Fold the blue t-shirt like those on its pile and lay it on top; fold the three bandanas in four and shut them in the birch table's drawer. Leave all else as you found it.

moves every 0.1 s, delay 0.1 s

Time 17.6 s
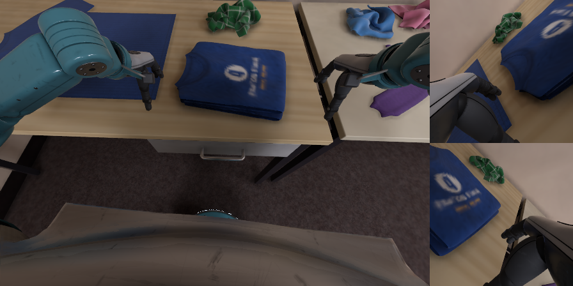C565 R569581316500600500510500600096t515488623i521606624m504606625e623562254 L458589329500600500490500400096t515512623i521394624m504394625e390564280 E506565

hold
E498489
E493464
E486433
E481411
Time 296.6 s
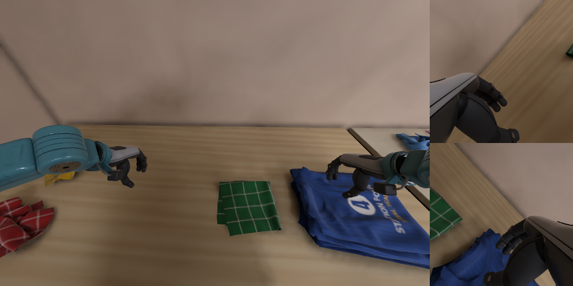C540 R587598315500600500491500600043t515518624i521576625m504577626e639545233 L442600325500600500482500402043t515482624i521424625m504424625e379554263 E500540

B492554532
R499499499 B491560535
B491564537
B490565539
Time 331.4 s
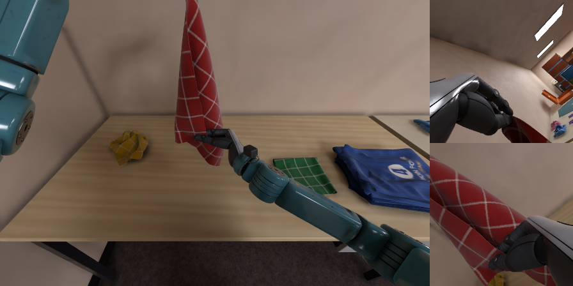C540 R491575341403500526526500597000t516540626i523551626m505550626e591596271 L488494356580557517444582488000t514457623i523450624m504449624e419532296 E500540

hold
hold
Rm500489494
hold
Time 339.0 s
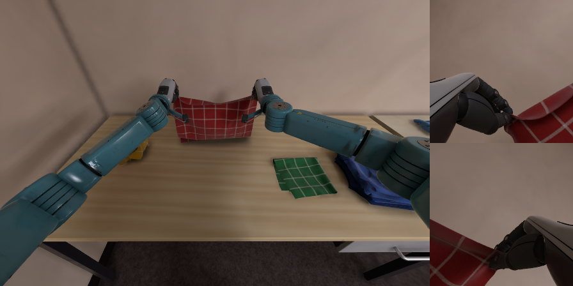C540 R541572398500561580500420561000t516541626i523551626m508550626e592557292 L461572398500561579500579439000t515455623i523448625m504449624e418579287 E500540

R500523476 L500523477498499500500e487514487
R500523477498500500500 L500522477497499500500e487513486
R500523477498500500500 L500523477497500500500e489514485
R500522477497500500500 L500522477e490514484
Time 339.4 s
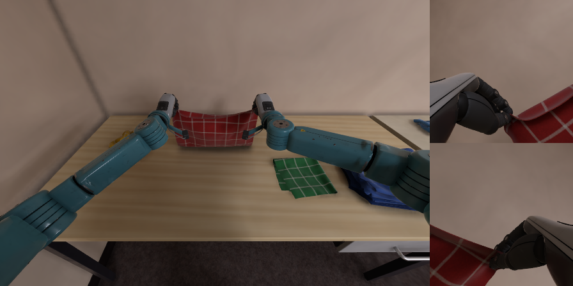C540 R541582388500563578500422563000t516541626i523551626m508551626e597562288 L461582388500564577500577436000t515455622i523448625m504449624e413585281 E500540

R500522476 L500523476498500500500
R500523476498500500500 L500523476498500500500
R500523476498500500500 L500523477498500500500
R500522477498500500500e507508493 L500522477498500500500
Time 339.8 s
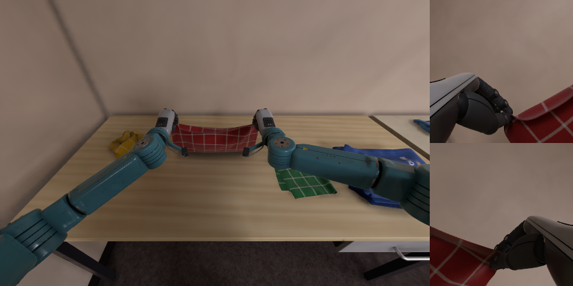C540 R541592378500565576500424565000t516541626i523551626m508551626e601567284 L461592378500565576500576435000t515455622i523448625m504449624e409591274 E500540

R500523477497500500500 L500522476497500500500
R500523477497500500500 L500522476497500500500
R500523476496500500500 L500523477496500500500
R500522476496500500500 L500523477496500500500e492507485
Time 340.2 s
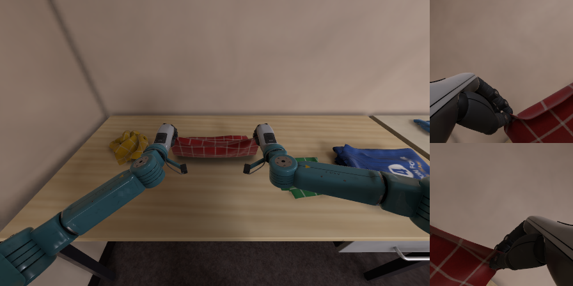C540 R541601368500568573500427568000t516541626i523551626m508551626e604570281 L461601368500569573500573431000t515455623i523448625m504449624e406596267 E500540

R500522477497500499500 L500522476497500500500e492506485
R500522477497500499500 L500522476497500500500
R500523476496500500500 L500523477496500500500
R500523476496500500500e504507493 L500523477496500500500
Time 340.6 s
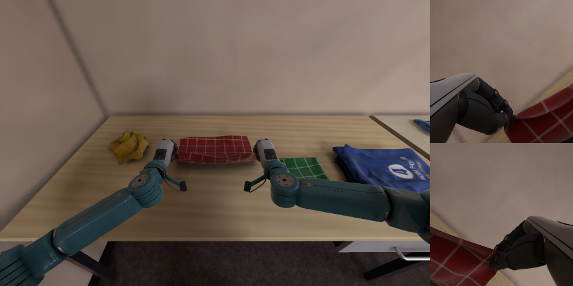C540 R541612356500572569500431572000t516541626i523551626m508551626e606574277 L461612356500573569500569427000t515455622i523448625m504449624e403599261 E500540

R500522476497500500500e503507494 L500522476497500500500
R500522477497500500500e502508493 L500522476497500500500
R500523477496501500500 L500523476496500500500
R500522476496500500500 L500523477496499501500
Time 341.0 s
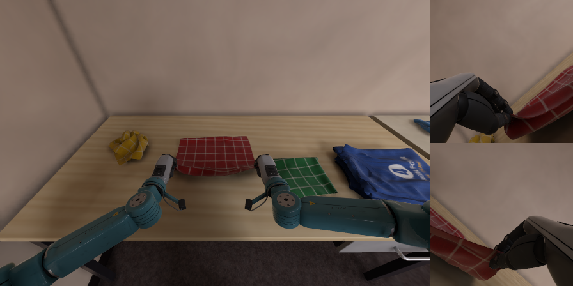C540 R541620348500575566500434575000t516541626i523551626m508551626e607578274 L461620347501575566500566425000t515455622i523448625m504449624e401602254 E500540

R500522476496500500500 L500523477496499501500
R500522477496500500500 L500522476497500500500
R500523476496500500500 L500522476497500500500e495503485
R500522476497500500500 L500522476496500500500
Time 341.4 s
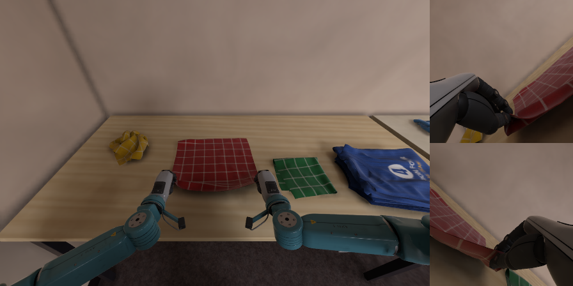C540 R541630337500579562500438579000t516542626i523551626m508551627e608582270 L461630337500578562500562422000t515455622i523448625m504449624e400604247 E500540

R500519474497500500500e501507493 L500518474496500500500
R500514473497500500500e502505494 L500514473496500500500
R500510476497500500500 L500510476497500500500
R500507483497500500500 L500507483498500500500
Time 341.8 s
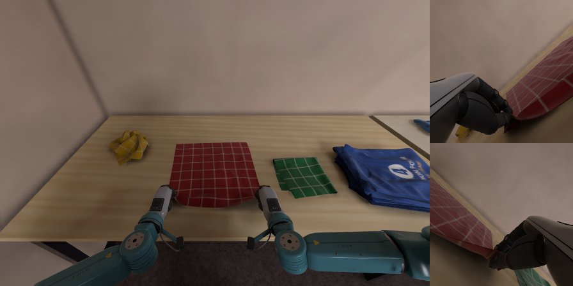C540 R541636326500581559500441581000t516542626i523551626m508551627e609585267 L461636326500581558500558419000t515455622i523448625m504449624e398605240 E500540

R500503491 L500503491
hold
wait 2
Rt502530487i496481491m497489494 L500500500t503481491i497515493m501506497
R500499499t501519493i497488495m497492496 L500499499t502491497i497508497m500501499
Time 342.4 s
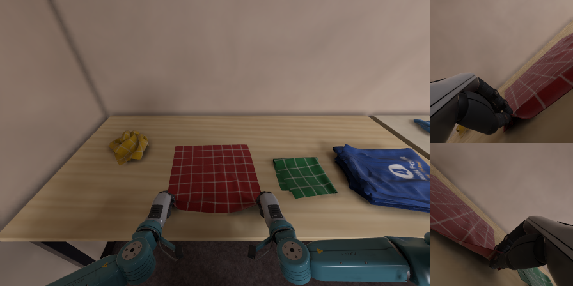C540 R541637324500582557500443582000t516542626i523551626m508551627e609585266 L461637324500582558500558418000t515455623i524448625m504449624e398605239 E500540

Rt499502498i498501499m497501498 Lt500505501i497497500m500494501
R500499499i499499500m498499499 L499498499t499507502i495496500m500495501
R500499499t500496498i499505499m498506499 L499498499t501514502i498492500m500491501
R501499499t500499498i499502499m498503499 Lt502509502i498496500m500496501
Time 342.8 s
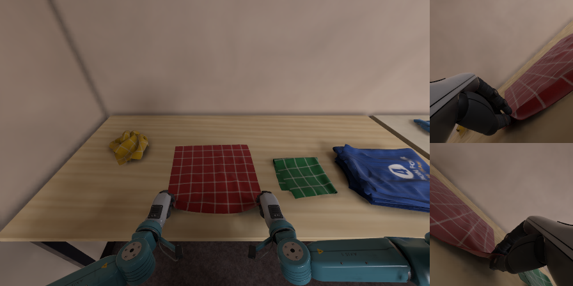C540 R541637324500582557500443582000t515540625i521553626m505552626e610585266 L461636324500582558500558418000t514460624i522444626m504445625e397604239 E500540

R501499499t500494498i499508498m498509499 L500499498t502512500i498491499m500491500
Rt500497500i500504500m500503500 L500499498t500502500i499496499m500495500
R500499499t500493501i500507501m501507501 L499499499t500504499i500492499m500490499
R501499499t500492501i501507501m501507501 L499499499i500494500
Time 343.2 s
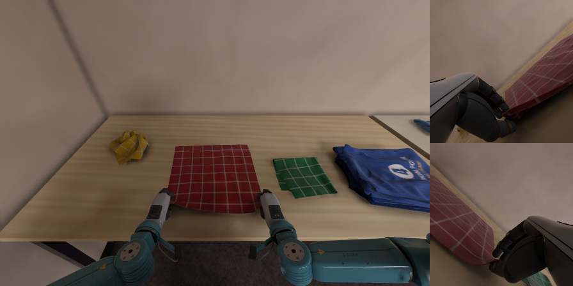C540 R542636323500582557500443582008t515535624i521559625m504559625e610585265 L461636323500582558500558418019t516470625i520436625m504436625e397604238 E500540

Lt500502500i500495500m500494500
Rt500496500
Ri500501500 Li501500500m500499500
Li501502500m500501500
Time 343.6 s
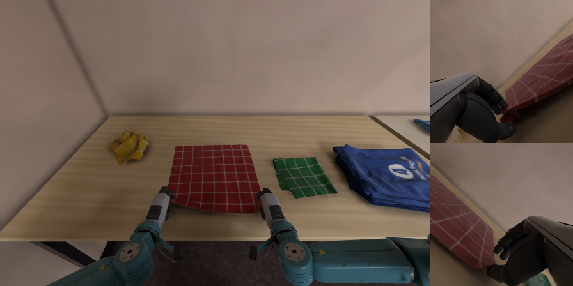C540 R542636323500582557500443582022t515529624i521565625m504565626e610585265 L461635323500582557500557418027t515472624i520430625m504430625e397604238 E500540

Lm500502500
Li500503501m500504501
Li500503501
R500499499t500498500i500502500m500502500 L500499500t500502500i500500501m500501500
R501496497499500500500 L499496498499500500500i500499500
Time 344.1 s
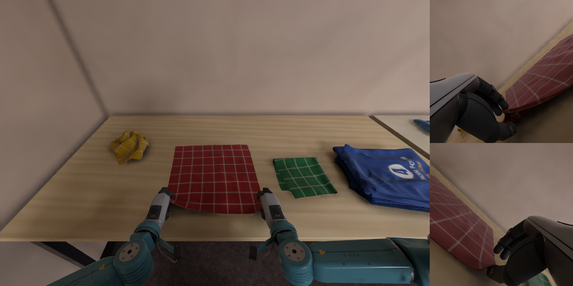C540 R542636323500582557500443582022t515528624i521565625m504565626e610585265 L461635323500582557500557418024t515472625i521434626m504433626e397604238 E500540

R503493495498500500500t500497500i500503500m500503500 L497493496498500500500t500503500i500498500m500498500
R505488494497500500500t500495500i500505500m500505500 L495489493496500500500t500505500i500496500m500495500
R505484493495500500500t500497500i500503500m500502500 L494486493495500500500t500502500i500498500m500497500
R504482495494500500500t500495500i500504500m500504500 L495483496494500500500t500504500i500495500m500495500
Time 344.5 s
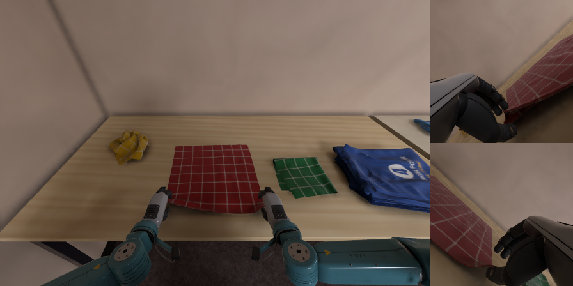C540 R544631320500585553500447585031t515524624i521570625m504570626e613582264 L459631320500585553500553415032t515477625i521430626m504430625e394602238 E500540

R503480497494500499500t500498500e507485504 L497480498494500500500t500502500i500498500m500498500e494491511
R503479499494500499500t500496500i500504500m500504500 L498479500494500500500t500504500i500496500m500496500
R502480500494500500500i500502500 L498480499494500500500t500502500i500499500m500499500
R502484500495500500500t500497500i500503500m500503500 L499484499495500500500t500503500i500497500m500497500
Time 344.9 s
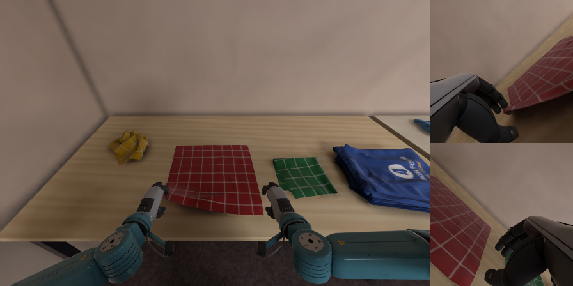C540 R545624319500588547500453588038t515521624i521573626m504573626e616576265 L458624319500588547500547412038t515479625i521427626m504427625e392599243 E500540

R501489500496500500500 L499488500496500500500
R500494500i500501500
L500498500
hold
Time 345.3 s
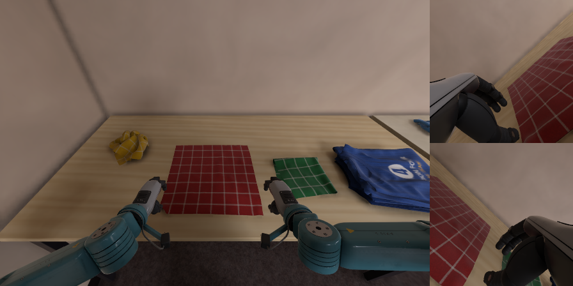C540 R545620319500591543500457591042t514519624i521575626m504576626e617574266 L458620319500591542500542409042t515481625i521424626m504425625e392598244 E500540

hold
R500500501 L500500502
R499501509498500500500 L501501509498500500500
R497502519495500500500 L502502517495499500500
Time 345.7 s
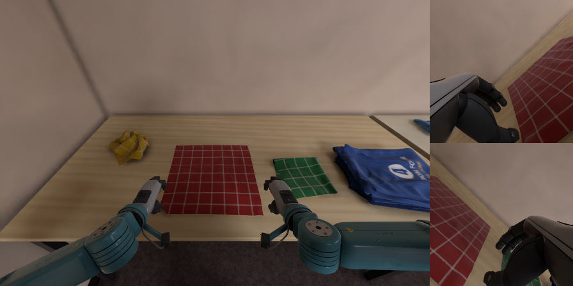C540 R545620320500591542500458591042t514519624i521575626m504576626e617574267 L458620320500591542500542409042t515481625i521424626m504424625e392598246 E500540

R495503531492499500500e491491516 L504503529492499500500
R493504540490499500500e487488522 L505504537490499500500
R492504544489499500500 L505504541489499500500
R491504544488499500500 L505504541489499500500
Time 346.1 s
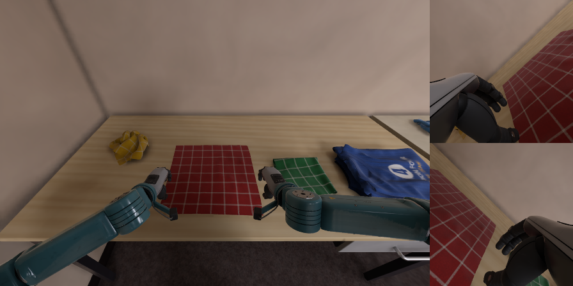C540 R542623337500596527498473596042t515519624i521575626m504576626e611570275 L460622336499596527502527404042t515481625i521424626m504424625e399598257 E500540

R492503543488499500500 L506503540489499500500e522491535
R492503543489499500500 L506503540489499499500e523488534
R492504544490499500500 L506504541489499499500e525487533
R492503542490499500500 L506504540489499499500
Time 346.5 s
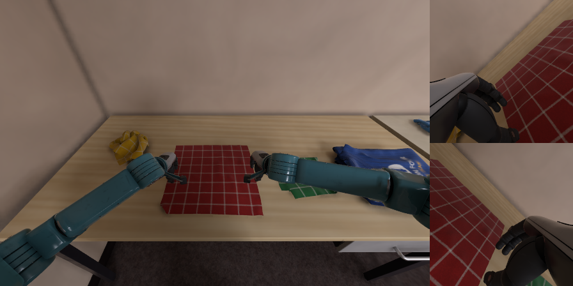C540 R538624355500599510497490599042t515519624i521575626m504576626e601567284 L463624353500599510504510401042t515481625i521424626m504424625e409594272 E500540

R494502534491499500500 L504503532491499500500
R496502525494499500500 L503501523494499500500
R498501513 L501500512
L501500504
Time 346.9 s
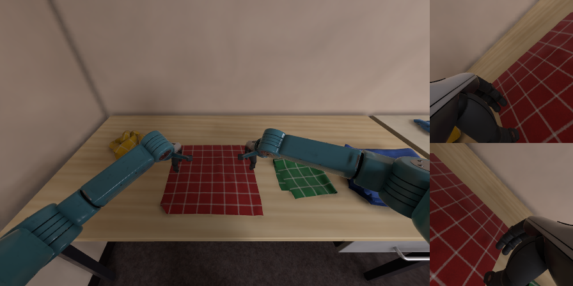C540 R537625363500600503496497600042t515519624i521575626m504576626e592565290 L464625360500600502505502400042t515481625i521424626m504424625e417589280 E500540

R500500500
R500500500500500500500
R500501500
hold
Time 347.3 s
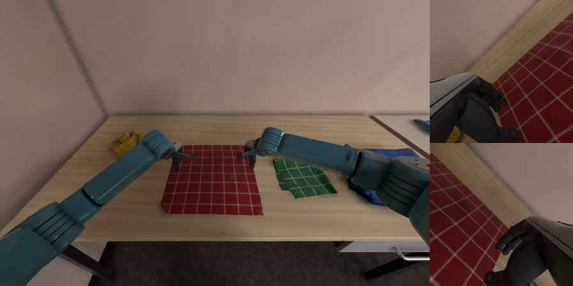C540 R536625364500600503496497600042t515519624i521575626m504576626e592565290 L464625360500600503505503400042t515481625i521424626m504424625e417589280 E500540

hold
R499503499 L499503501500501500500
R498506499500501500500m500499499 L498506501i500501500m500501500
R497510498 L498510501500501500500
R496512498500502500500t501500500i500499500m500499500e496503501 L498512501500502500500
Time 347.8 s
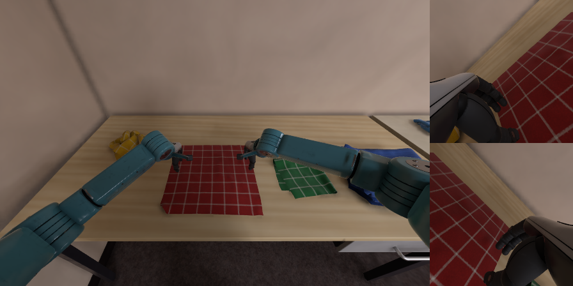C540 R536627363500600503497497600041t514519624i521575626m504575625e592566290 L463627361500600502504502400042t515481625i521425626m504425625e417590279 E500540

R495514497 L498514501
R495514497500502500500 L497514502500502500500
R496514497 L497514502
R497514497500501500500 L498514501500501500500
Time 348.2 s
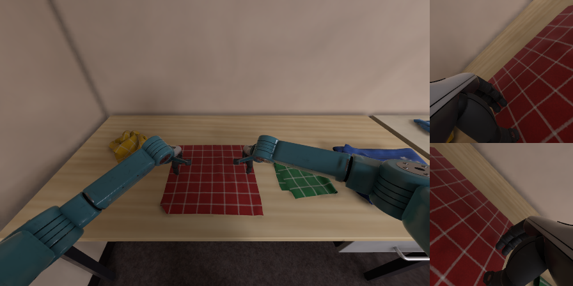C540 R534632362500600503499497600041t515519624i521574626m504575626e589569290 L462632361500600502501502400041t515481625i521425626m504425625e417591278 E500540

R498514499 L499515500
R499515499 L500514500
R500512500 L500511500
R500508500 L500508500
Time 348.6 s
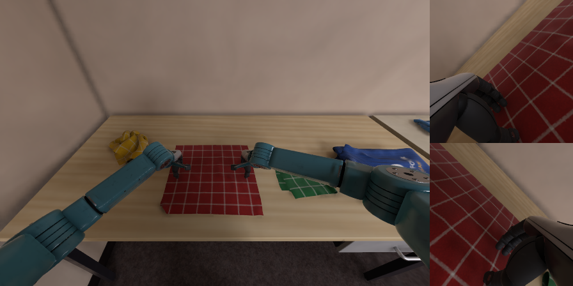C540 R533638361500600502500498600041t515519624i521574626m504575626e588572290 L462638361500600502501502400041t515481625i521425626m504425625e418593277 E500540

R500504500 L500505500
Rt500501500 Lt501499500
hold
hold
Ri500499500m500499500 Lt501498500i500503500m500501500
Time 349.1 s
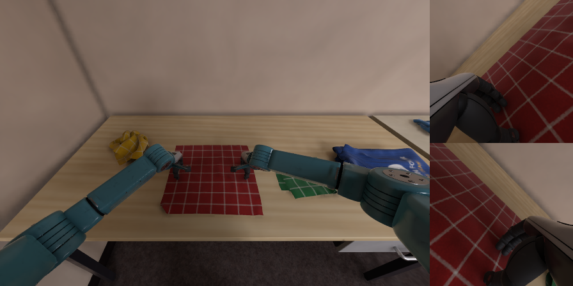C540 R533639362500600503500497600041t515519624i521574626m504575626e587572290 L462639362500600502500502400041t515481624i521425626m504425625e418593277 E500540

Rt501505499i500496499m500498499 Lt501493499i500506499m500502499
Rt500501500i500498500m500498500 Lt501488498i500509498m500504499
Rt501503500i500497500m500498500 Lt501487498i500508498m500505499
Rt501509499i500495499m500497499
Rt500500501i500499500m500499500 L500502500t500497500i500501500
